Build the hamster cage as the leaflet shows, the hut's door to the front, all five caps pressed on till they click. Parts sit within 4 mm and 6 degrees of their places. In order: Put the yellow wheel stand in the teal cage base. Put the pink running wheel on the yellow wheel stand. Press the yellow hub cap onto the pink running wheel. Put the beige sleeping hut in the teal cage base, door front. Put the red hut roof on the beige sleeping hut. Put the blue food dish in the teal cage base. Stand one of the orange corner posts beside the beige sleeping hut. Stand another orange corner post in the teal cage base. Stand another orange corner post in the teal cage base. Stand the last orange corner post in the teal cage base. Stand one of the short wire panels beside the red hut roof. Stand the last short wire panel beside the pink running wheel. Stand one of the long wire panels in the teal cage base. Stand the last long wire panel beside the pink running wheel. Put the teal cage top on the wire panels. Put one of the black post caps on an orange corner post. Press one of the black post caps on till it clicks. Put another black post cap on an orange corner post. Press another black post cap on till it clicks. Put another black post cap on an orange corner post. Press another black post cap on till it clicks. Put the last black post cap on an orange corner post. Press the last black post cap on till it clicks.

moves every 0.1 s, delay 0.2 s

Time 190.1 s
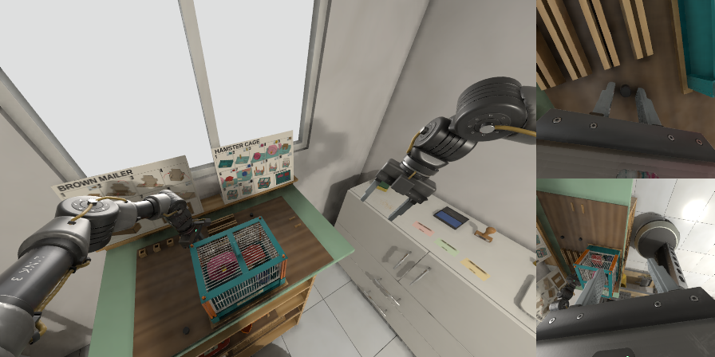C539 R575597335469595498572522434070e638528291 L427691360521598499496500400035e400585312

hold
hold
hold
hold
hold
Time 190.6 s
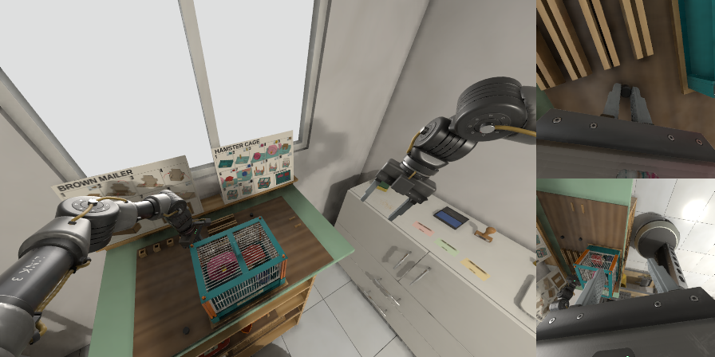C539 R575597335469595498572522434070e638528291 L427691360521598499496500400017e400585312

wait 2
L500491500
L500479499
L501461497e480469500
L502447493e475459499
L504437490
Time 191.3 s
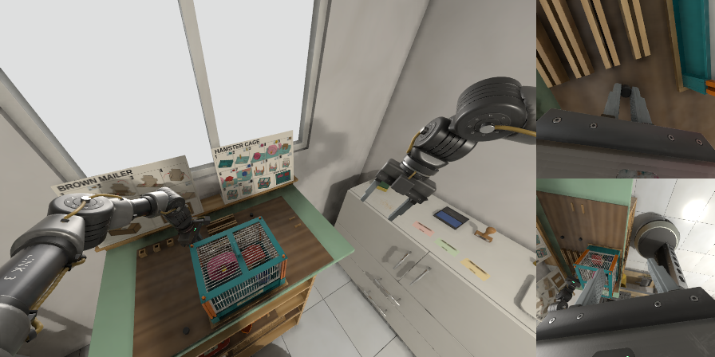C539 R575597335469595498572522434070e638528291 L427686360521598499496500400017e398583311

L505434488
L506434486
L507435482
L511442472
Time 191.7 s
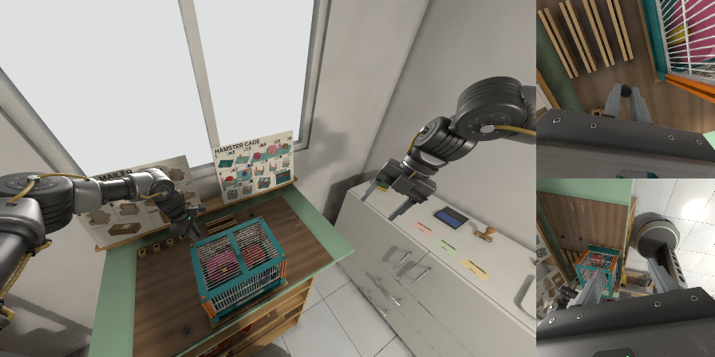C539 R575597335469595498572522434070e638528291 L428662356521598500496501400017e388566310

L514450463e480468485
L516465457
L516477459
L513489468
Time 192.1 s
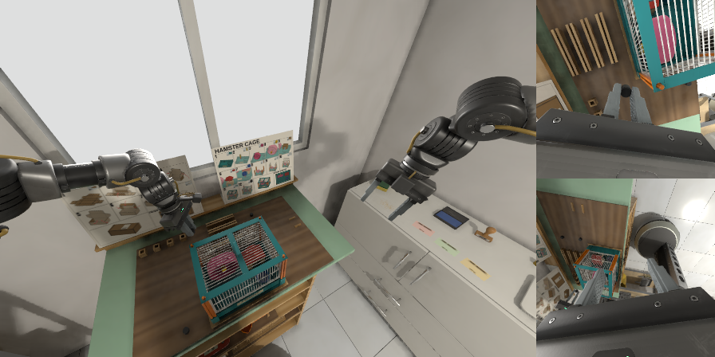C539 R575597335469595498572522434070e638528291 L432641345521598500496501400017e379553304

L508495479
L504499489
hold
hold
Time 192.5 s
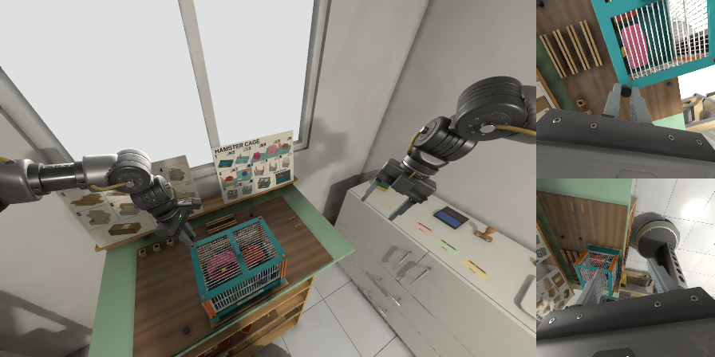C539 R575597335469595498572522434070e638528291 L437637334521598500496500400017e375549301

hold
L498503500
L496506500
L495507500500499500500
L495506500
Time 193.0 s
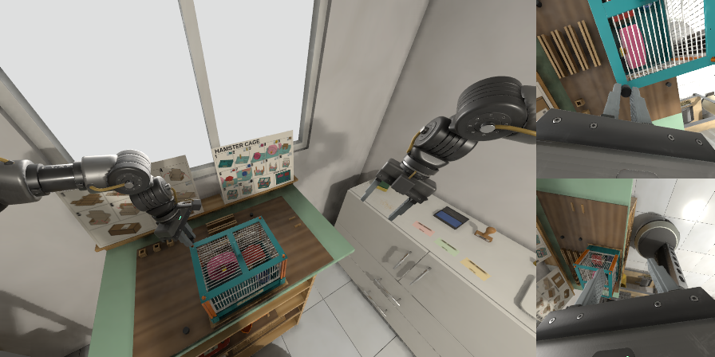C539 R575597335469595498572522434070e638528291 L437637334521598499496500400017e375550301

L497504500
L499503500
L502503500
L503503500
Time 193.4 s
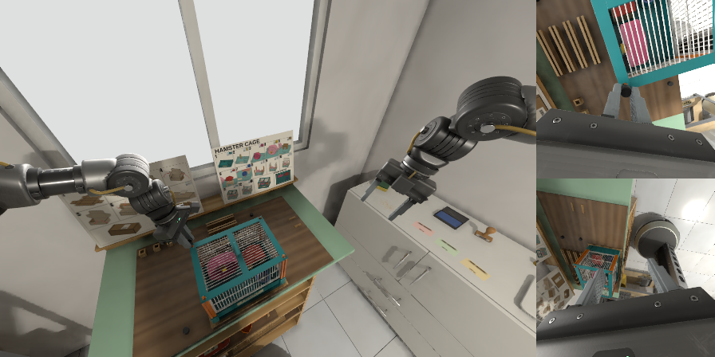C539 R575597335469595498572522434070e638528291 L435640334521598499497500400017e374551300

L503503500
L502503500
L500504499
L499504499
